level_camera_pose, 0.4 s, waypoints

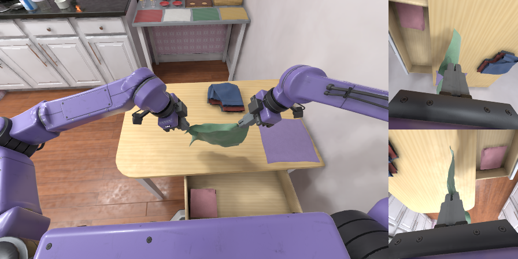R 169 450 305, -38 92 9, 4 11 -99, 2. L -33 450 295, 37 92 13, -5 -12 99, 2. Base. Head -3 58. Camera 1523, 0 85 53, 100 0 0
R542613326462592509504511401002 L492612324537592513495488599002 B500500500 E500500

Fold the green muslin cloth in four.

R541617311462592510504513401002 L490617309536592514495487599000
